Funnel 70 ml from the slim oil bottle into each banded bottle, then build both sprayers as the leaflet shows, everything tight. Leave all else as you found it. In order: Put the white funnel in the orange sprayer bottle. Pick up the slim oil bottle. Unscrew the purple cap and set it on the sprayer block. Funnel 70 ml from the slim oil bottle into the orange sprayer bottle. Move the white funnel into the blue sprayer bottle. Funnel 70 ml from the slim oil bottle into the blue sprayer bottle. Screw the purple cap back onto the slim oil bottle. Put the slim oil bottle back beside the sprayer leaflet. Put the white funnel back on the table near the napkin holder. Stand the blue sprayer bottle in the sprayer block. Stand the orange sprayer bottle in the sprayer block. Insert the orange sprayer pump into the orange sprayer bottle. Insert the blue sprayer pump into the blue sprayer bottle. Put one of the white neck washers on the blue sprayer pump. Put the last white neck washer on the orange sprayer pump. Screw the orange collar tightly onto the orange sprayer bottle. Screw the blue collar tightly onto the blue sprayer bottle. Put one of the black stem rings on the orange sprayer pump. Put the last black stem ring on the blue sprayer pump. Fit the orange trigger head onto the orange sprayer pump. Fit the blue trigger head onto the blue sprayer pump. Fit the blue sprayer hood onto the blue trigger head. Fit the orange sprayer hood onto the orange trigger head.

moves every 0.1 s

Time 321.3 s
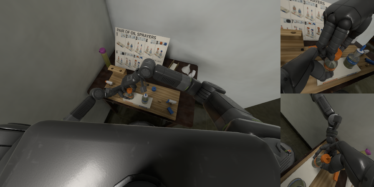C564 R484636321500600499401500511029t515525624i524568625m506569625r490542556l478541551e580598296 L482655322571567476468500405040t515482625i524427626m507427626r490457556l478458551e401616244 E504564

R500501499501560500500
R500501499501561500500
R500501500501562500500
R500501500500562500500
R500500500500562500500
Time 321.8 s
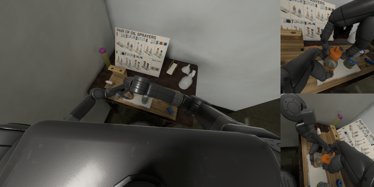C564 R484636321499600500457500590029t514525624i524568625m506569625r490542556l478541551e571612285 L482655322571567476468500405040t515482625i524427626m507427626r490457556l478458551e401616244 E504564

R500500500501557499500
R500501500501548499500e454508491
R500501500500534499500t501508498i499496499m500496499e470498502
R501500500500518499500t500501500i500499500m500499500
Rt500499500i500501500m500501500
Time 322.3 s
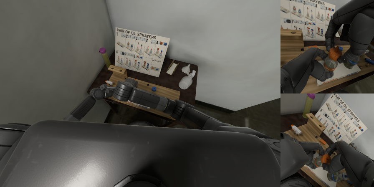C564 R484636321500600500515500599030t514524624i524568625m506570625r490542556l478541551e553616281 L483655322571567476468500405040t515482625i524428626m507427626r490457556l478458551e401616244 E504564

Rt501499500i500502500m500502500
R501500500t501498500i500503500m500502500
Rt501498500i500503500m500503500
Rt500496500i500504500m500504500
Rt500497500m500502500r500499502l500499502
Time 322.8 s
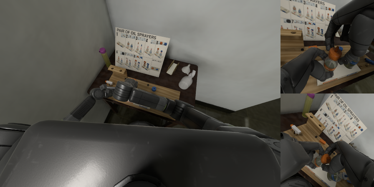C564 R484636321501600500515500599038t514520624i524573625m506574625r490542556l478541551e553616281 L483655322571567476468500405040t515482625i524428626m507427626r490457556l478458551e401616244 E504564

Rm500501500r500498506l501498505
Rt501499500i500501500
R501500500500495500500l500499503
R501500500500484501500r500500502l500500502
R502500500500470500500r500500502e532493510
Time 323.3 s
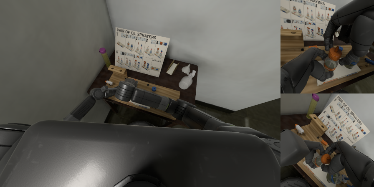C564 R484637321500600500501500600041t515519624i524574625m506575625r490540563l478539557e555615282 L483655322571567476468500405040t515482625i524428626m507427626r490457556l478458551e401616244 E504564

R502499500500456500500l501500502
R502499501499447500500r500500502
R502499500499443501500r500500502l500500502
R502499500499442501500
R501499500499443501500r500500501l500500501
